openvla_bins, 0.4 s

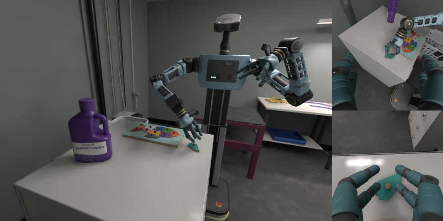R 161 139 820, 56 82 6, -35 30 -89, 26, tips 19 -21 131, 19 21 131, -19 21 131, -19 -21 131. L 383 -152 719, -78 62 9, -23 -42 88, 112, tips 19 66 131, 19 -66 131, -19 -66 131, -19 66 131. Base. Camera 464, 2 -95 -33

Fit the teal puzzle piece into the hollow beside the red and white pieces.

128 141 132 127 128 129 59 128 128 128 128 128 128 128 128 128 128 128 128 128 128 128 128 128 128 255 128 128 128 128 128 128 128 128 128 128 128 128 128 128 128
